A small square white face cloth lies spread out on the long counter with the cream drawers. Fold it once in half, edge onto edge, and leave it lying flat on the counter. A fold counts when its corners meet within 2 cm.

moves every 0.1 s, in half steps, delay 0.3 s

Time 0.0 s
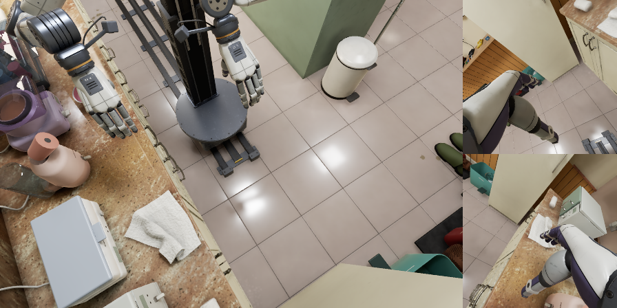C570 R420649331500600500553500415096t515488623i521606624m504606625r487607622l472604602e349637397 L495653352500600500447500585096t515512623i521394624m504394625r487393622l472396602e559599403

hold
Rm500498500
Ri498500500m500481499r500489501l500498501
Ri496500500m500456485r500458494l502476507
Ri495500500m502445462r502437467l506446496
Rm502459456r503449447l507439468
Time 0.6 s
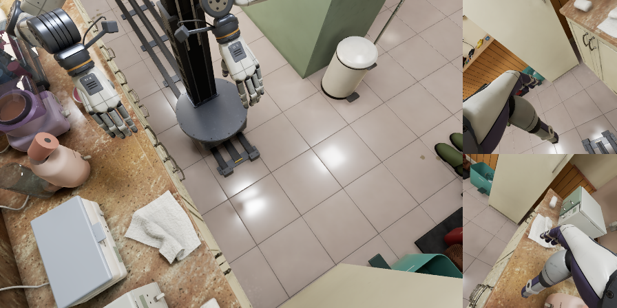C570 R420649331500600500553500415096t515488623i521606624m504601625r487604622l472604603e349637397 L495653352500600500447500585096t515512623i521394624m504394625r487393622l472396602e559599403

Ri498500500m502482469r502477457l505461455
Rl501489465
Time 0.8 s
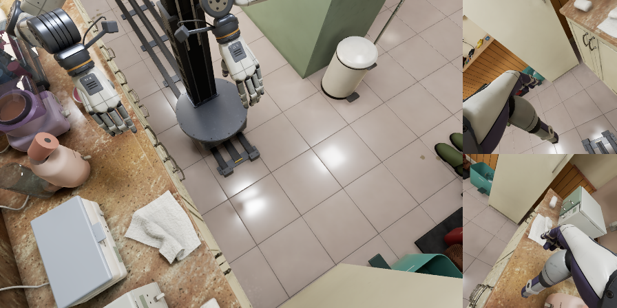C570 R420649331500600500553500415080t515488623i517606624m504561609r488563614l474577609e349637397 L495653352500600500447500585096t515512623i521394624m504394625r487393622l472396602e559599403

Rm500499494r500500496l500501484
Rm500500495r500500498l500501494
